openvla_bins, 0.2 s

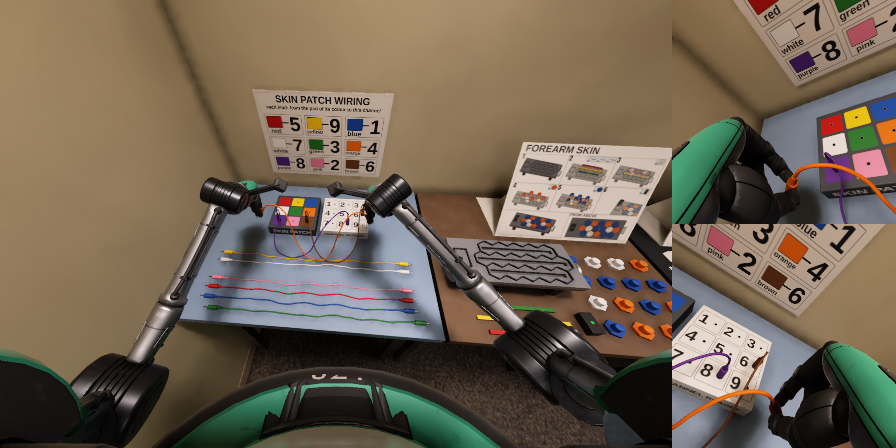R 94 -20 621, -4 59 81, 21 -78 58, 0, tips 14 36 125, 16 57 126, 6 44 65, -10 42 58, -22 41 53. L -217 -40 638, 3 52 85, 29 81 -50, 1, tips 14 -36 124, 16 -58 126, 6 -45 65, -10 -42 58, -22 -41 53. Base. Head 0 49. Camera 617, 0 -64 -77

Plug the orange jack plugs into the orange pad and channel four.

111 105 135 134 96 158 0 129 130 127 128 126 128 128 128 128 128 128 127 128 128 128 149 108 133 138 154 88 0 128 128 128 128 128 128 128 128 128 128 128 128 128 128 128 128 128 128 128 128
